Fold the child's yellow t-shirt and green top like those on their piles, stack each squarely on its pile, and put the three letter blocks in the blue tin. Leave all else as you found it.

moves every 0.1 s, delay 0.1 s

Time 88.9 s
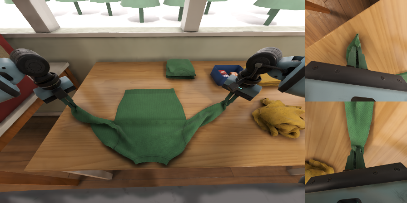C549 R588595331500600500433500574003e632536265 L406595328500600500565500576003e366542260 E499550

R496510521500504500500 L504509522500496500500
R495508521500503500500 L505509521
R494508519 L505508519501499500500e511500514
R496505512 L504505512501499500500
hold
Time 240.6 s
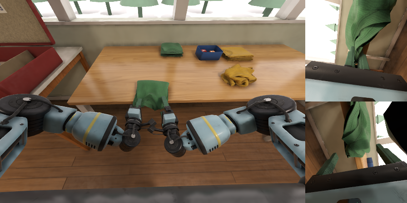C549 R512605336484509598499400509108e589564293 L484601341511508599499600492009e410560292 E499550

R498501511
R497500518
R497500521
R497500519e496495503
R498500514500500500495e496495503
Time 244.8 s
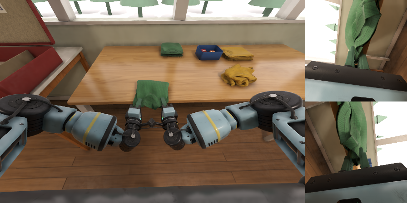C549 R512601341484508598499400508013e589560294 L484601341511508599499600492009e410560292 E499550

R500501500500500500494
R500501500500500500494
R500501499499500500494
hold
hold
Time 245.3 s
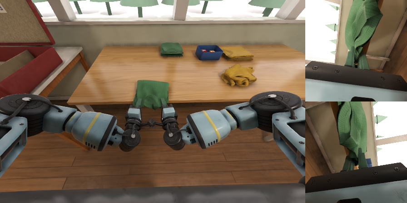C549 R512601341484509598499400508011e589560294 L484601341511508599499600492009e410560292 E499550

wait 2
R500495501499500499500 L499494500498500500500
R500489502497500499500 L499488501497500500500
R500485503496500499500 L499484503497500500500e495484502
R500484504497500499500 L500483504496501500500
R500483505496500499500e504483502 L500483505495501501500
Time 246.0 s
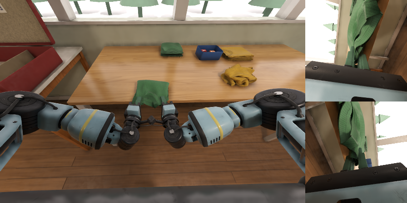C549 R512596342484513598498401513011e591556295 L484596341511512599499599488009e408554292 E499550

R500482506495499499500e504480502 L499482505495500501500
R500480507495500499500 L498479507495500500500
R500479508494500499500 L499479508494500500500
R500478511493500499500 L499478511493500501500
R500477514493500499500 L499477513492500501500e495476499
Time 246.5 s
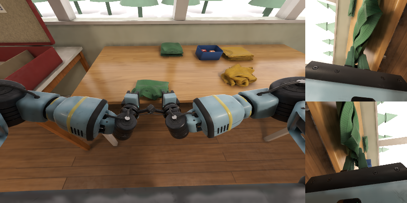C549 R512587345484521596496402521011e593547295 L484586344512521597498598479009e405547292 E499550

R500476516493500499500 L499476516492500501500e496474499
R500475518492500498500 L499475518492500501500e499475499
R500474520490500498500 L499474520491500501500e498475498
R500473523490500499500 L499472523490500501500e501473498
R500472524490500499500 L499472524489500501500
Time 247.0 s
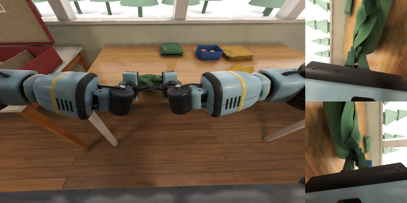C549 R512572356485538591493407537011e595532295 L483572355511538592496593462009e403530291 E499550

R500470525489500498500 L500471525489500501500
R499468528488500498500e490472498 L499469527488500501500
R499468530488500498500e487473499 L499468530488500501500
R499467530487500498500 L499467531487500501500
R500468529488500498500 L499468529488500501500
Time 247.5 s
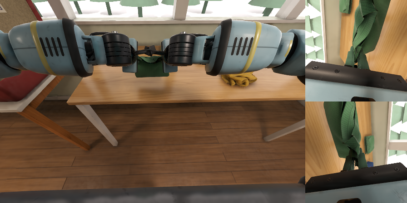C549 R511557370487555583490416554010e590520295 L483556369510555583494583445009e407520291 E499550

R500480518492500499500 L500480518492500501500
R500493506
R500500500500500500500 L499500500
hold
hold
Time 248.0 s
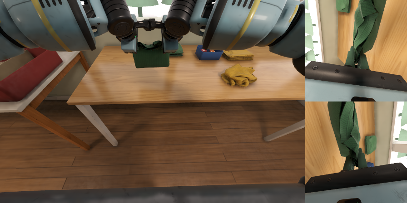C549 R511548378487564576489423563010e584516295 L483547377509565576493576436009e414515292 E499550

hold
R501501500
hold
hold
hold
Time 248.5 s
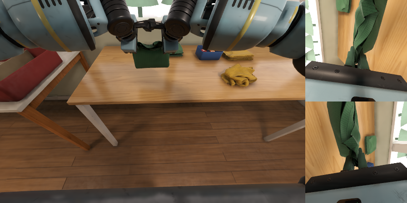C549 R511548378487564576489423563010e584516295 L483547377509565576493576436009e414515292 E499550

hold
hold
hold
hold
hold
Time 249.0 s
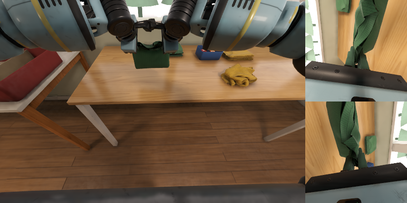C549 R511548378487564576489423563010e584516295 L483548377509565576493576436009e414515292 E499550

hold
hold
hold
hold
hold
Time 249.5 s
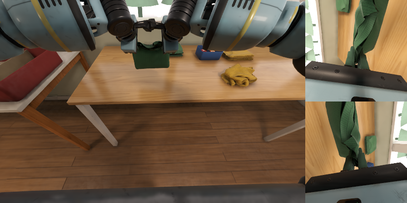C549 R511548378487564576489423563010e584516295 L483548377509565576493576436009e414515292 E499550

hold
hold
hold
hold
hold
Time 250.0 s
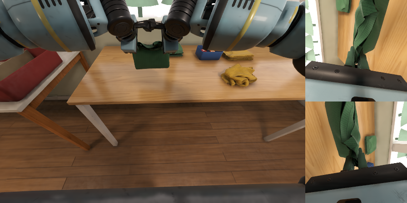C549 R511548378487564576489423563010e584516295 L483548377509565576493576436009e414515292 E499550

hold
hold
B501500500
B505498500
B512495500
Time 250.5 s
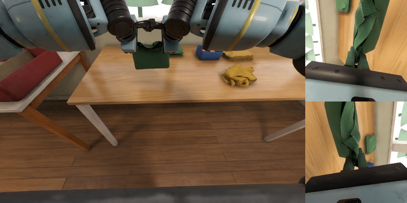C549 R511548378487564576489423563010e585516296 L483547377509565576493576436009e414515292 E499550

B521492500
B529489501
B535487501
B541484501
B547482500
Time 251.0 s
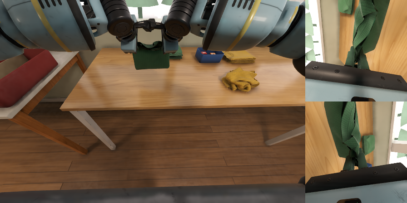C549 R511548378487564576489423563010e585516298 L483547377509565576493576436009e415515294 E499550

L501501501 B552480501
B557479501
B560477501
B563476501
B564476501
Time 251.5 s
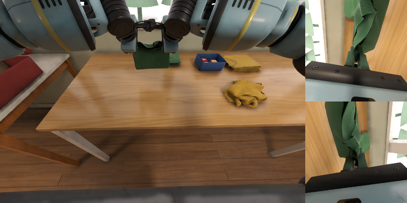C549 R511548378487564576489423563010e584516295 L483548377509565576493576436009e414515292 E499550

B565475501
B565475501
B564476501
B561477501
B558478501
